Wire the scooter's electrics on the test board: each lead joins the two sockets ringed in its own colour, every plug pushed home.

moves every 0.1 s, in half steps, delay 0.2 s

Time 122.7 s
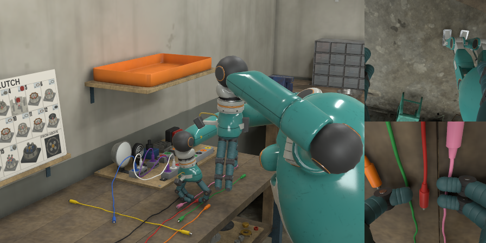C516 R512688667518598507417512554026t500477630i512520630m488521631e550626719 L528609530499600500526500597126t500575645i512426647m488426647e571576475

hold
Rt500502500i500503503m500498500
Rt500505500i500497502m500495500
Rt500505500i500496501
R502504500t500504500i500496501m500495500
Rt500503500i500496501m500495500
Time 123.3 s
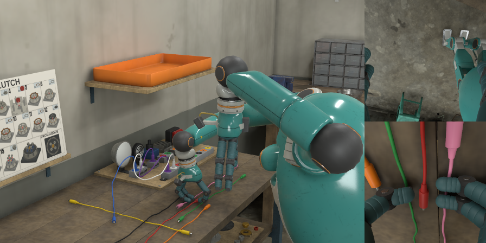C516 R511688667518598507417511554019t500481630i512518630m488517631e550626719 L528609530500600500526500597126t500575645i512426647m488426647e571576475

Rt500503500i500496501m500495500
Rt500503500i500496501m500495500
Rt500503500i500495501m500495500
Rt500504500m500495500
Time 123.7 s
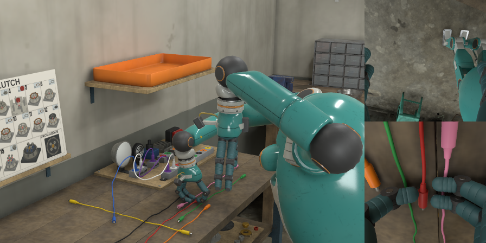C516 R512688667518598507417511554011t500485630i512515630m488512631e550626719 L528609530500600500526500597126t500575645i512426647m488426647e571576475

Rt500504500i500495500m500495500
Rt500499499i500495500m500500499
Ri500495500m500500499
Ri500495500
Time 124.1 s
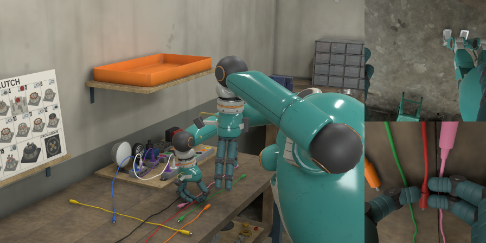C516 R512688667518598507417512554006t500487630i512510630m488510632e550626719 L528609530500600500526500597126t500575645i512426647m488426647e571576475

Ri500495500
Ri500495500
Rt500501500i500501500
Rt500504499i500499499m500497499
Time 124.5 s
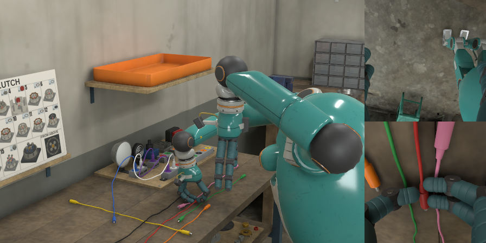C516 R512688667518598507417512554005t500485629i512505630m488510631e550626719 L528609530500600500526500597126t500575645i512426647m488426647e571576475

Rt500505498
Ri500498499m500496498
R500500500t500505498
R500494500i500497499m500496498
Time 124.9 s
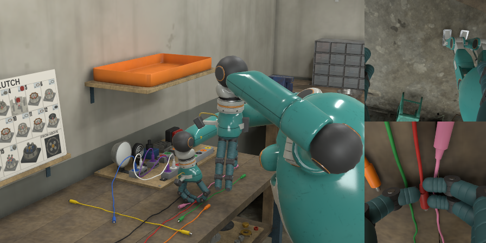C516 R512688667519598507417512554004t500486629i512506630m488509631e550626719 L528609530499600500526500597126t500575645i512426647m488426647e571576475

R500488500t500506497i500496498
R500482500t500507497m500495498
R494474504
R483468511
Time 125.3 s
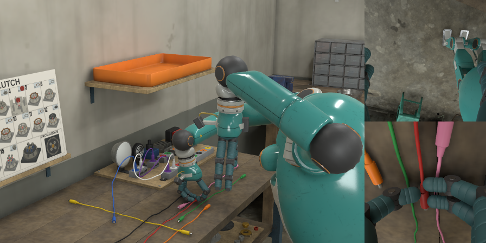C516 R512686667519598507417512554004t500486630i512506630m488510631e550625719 L528609530500600500526500597126t500575645i512426647m488426647e571576475

R473468519t500507496i500495497m500494497
R467470522
R475480515
R490492505
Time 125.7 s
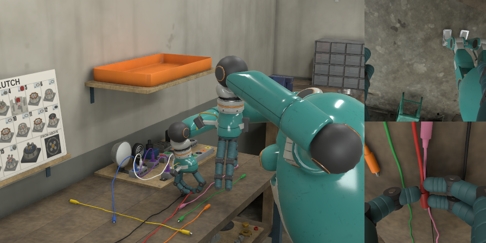C516 R506679671519598507417512554004t500487630i512506631m488510631e549620719 L528609530499600500526500597126t500575645i512426647m488426647e571576475

R498498502502500500500
hold
hold
hold
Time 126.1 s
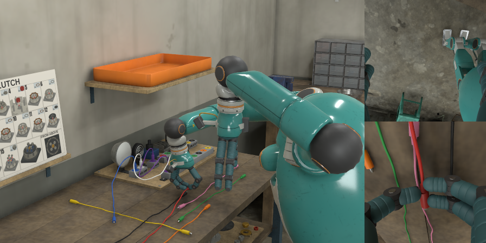C516 R505678672519598508417512554004t500487630i512506631m488510631e548619719 L528609530500600500526500597126t500575645i512426647m488426647e571576475

R505480524t500509495i500493497m500492496e509472520
R513460555t500513492i500490494m500489494e524452539
R526454581i500489494
R539460594498500498500t500514491i500489493m500488493
R547468601i500488493m500487493
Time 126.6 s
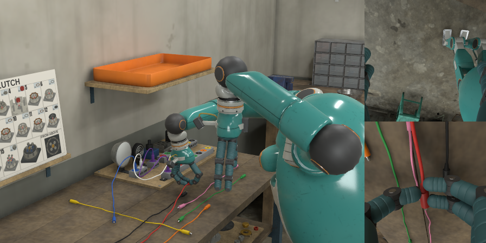C516 R507672680519598508417511554004t500487630i512506631m488510631e554612726 L527609530500600500526500597126t500575645i512426647m488426647e571577475

R549472605t500515490
R547476607t500516489i500488492m500486492
R540482610i500487492
R530484612500502500500
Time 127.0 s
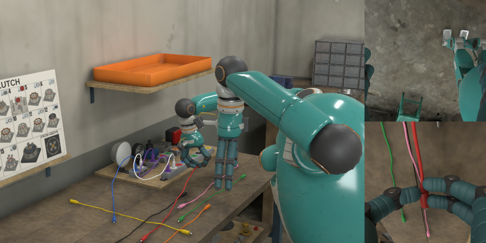C516 R517665702519598507417512554003t500487631i512506631m488509632e571605739 L527609530500600500526500597126t500575645i512426647m488426647e571577475

R520486613498508500500t500517488i500486491m500485491
R502488606494526506500
R489492596491544514500t500519487i500486490m500484490
R482496577489552519500
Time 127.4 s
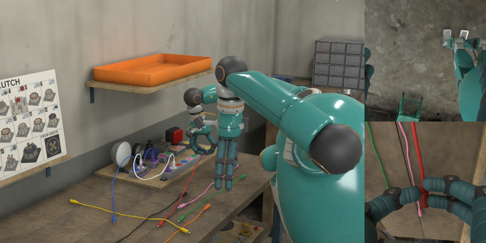C516 R522662727518598505419512558003t500487631i512505631m488509632e584600744 L528609530500600500526500597126t500575645i512426647m488426647e571577475

R477496559489552523500t500520486i500485490m500483490
R473498549489552527500
R472500545488550533500t500521484i500484489m500482489
R470502542488544539500
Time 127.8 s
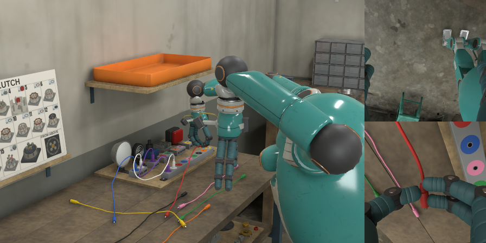C516 R517660743502600491446509584003t500487631i512505632m488509632e591599746 L528609530500600500526500597126t500575645i512426647m488426647e571577475

R468502540490540544500t500522483i500483488m500481488
R464502538493534550500
R462504534495530554500
R460506530495524558500t500523482i500482487m500480487
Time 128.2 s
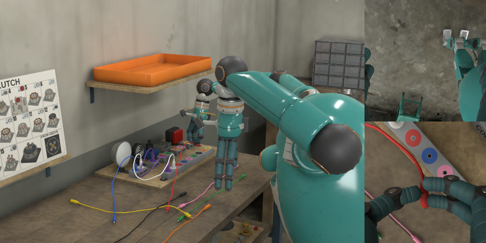C516 R509660752468594486474505596003t500487631i512505632m488509632e602597747 L528609530500600500526500597126t500575645i512426647m488426647e571577475

R459506526495518560500
R459506524497516560500t500524481i500481486m500479486
R457508520501516560500
R455510518503520558500
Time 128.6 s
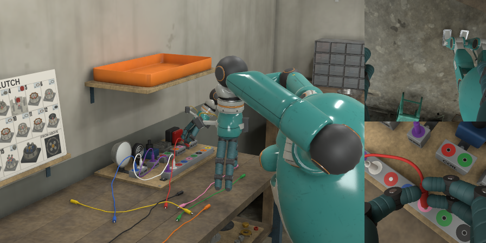C516 R499660759430571491490502599003t500487632i512505632m488509632e610597747 L528609530500600500526500597126t500575645i512426647m488426647e571577475

R455512520503524552500
R455510520504524546500
R451510517504522538500
R449510513505518528500
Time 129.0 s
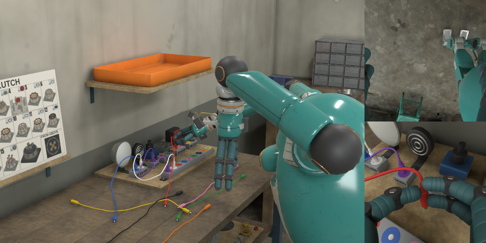C516 R489662764407537505506500600003t500487632i512505632m488509632e612617747 L528609530500600500526500597126t500575645i512426647m488426647e571577475

R451508509503514518500
R472508505502506508500
hold
hold
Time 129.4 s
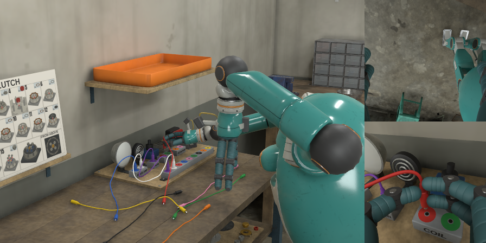C516 R479663767404520518518500598003t500487632i512505632m488509632e606631743 L527609530500600500526500597126t500575645i512426647m488426647e571577475

hold
R498508500498502500500
R498518500496502498500
R500520500496500498500
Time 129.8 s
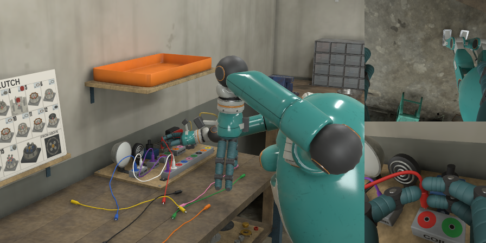C516 R479664767403519518518500598003t500487632i512505632m488509632e606632743 L528609530499600500526500597126t500575645i512426647m488426647e571577475

R502518500496500500500
R502518500
R500514502
R500512500
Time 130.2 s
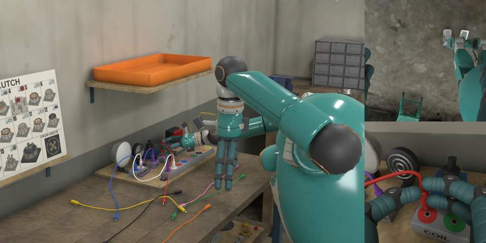C516 R479668767404521518519503598003t500487632i512505632m488509632e605635742 L528609530500600500526500597126t500575645i512426647m488426647e571577475

R498510500
R498508500
R498512498
R498514498
